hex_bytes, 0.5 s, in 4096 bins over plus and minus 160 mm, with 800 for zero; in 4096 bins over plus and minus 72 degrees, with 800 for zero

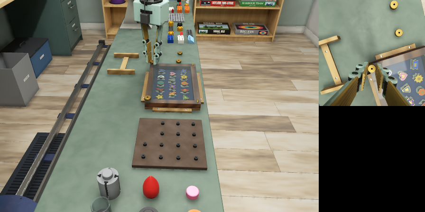R -31 528 1064, 0 100 0, 88 0 -47, 23. Base. Camera 589, 0 60 80, 100 0 0

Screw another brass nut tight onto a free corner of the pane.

8018048078098088BBC86800800800
